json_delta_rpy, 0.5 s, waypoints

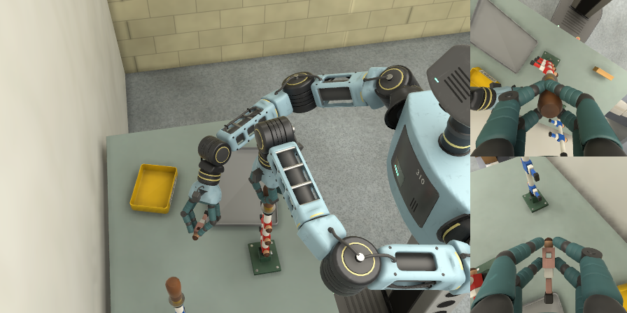R 609 -113 158, 31 56 -77, 87 -49 0, 11, tips 18 -14 130, 19 14 131, -19 14 131, -19 -14 131. L 431 -70 347, 1 0 -100, -47 88 0, 0, tips 22 1 126, 19 -9 130, -19 -3 128, -19 7 129. Base. Camera 615 596 1403, -9 -60 -80, -99 17 -1

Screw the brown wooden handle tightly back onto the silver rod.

{"right": {"position": {"x": -0.3, "y": 0.2, "z": 0.4}, "thumb": {"thumb_x": 0.0, "thumb_y": -0.2, "thumb_z": 0.1}, "index": {"index_x": 0.0, "index_y": 0.3, "index_z": -0.2}, "middle": {"middle_x": 0.0, "middle_y": -35.9, "middle_z": -23.0}, "ring": {"ring_x": 0.0, "ring_y": 36.0, "ring_z": -23.0}}, "left": {"position": {"x": -0.9, "y": 1.4, "z": 2.3}, "rotation": {"roll": 0.0, "pitch": -0.1, "yaw": 16.2}, "grip": 0.26, "thumb": {"thumb_x": -4.3, "thumb_y": 24.0, "thumb_z": 6.2}, "index": {"index_x": 0.0, "index_y": -13.6, "index_z": 1.6}, "middle": {"middle_x": 0.0, "middle_y": -21.5, "middle_z": 3.6}, "ring": {"ring_x": 0.0, "ring_y": 16.6, "ring_z": 2.0}}, "base": {"forward": 0.0, "left": 0.1, "turn_left": 0.0}}
